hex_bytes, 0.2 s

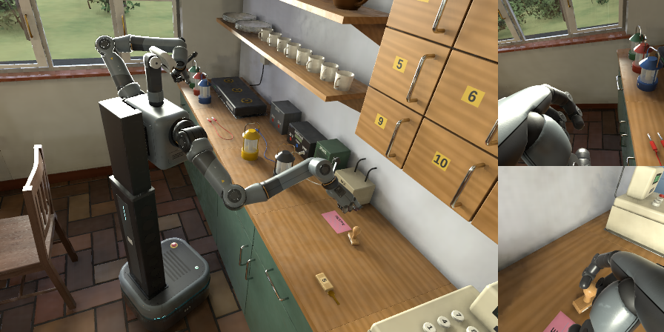R 460 861 1003, 30 90 32, 63 7 -77, 29, tips 17 15 108, 27 78 109, 6 44 75, -13 40 67. L -305 658 1724, 32 91 26, 73 -7 -68, 13, tips 17 -26 107, 26 -67 109, 6 -44 75, -13 -40 67. Base. Camera 1892, 4 57 82, 100 -7 0

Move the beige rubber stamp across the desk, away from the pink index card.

71AA207FE7FE7FE862B0F800800800800800800800800800800800800800800800800800800DCF800800800800800800800800800800800800800800800
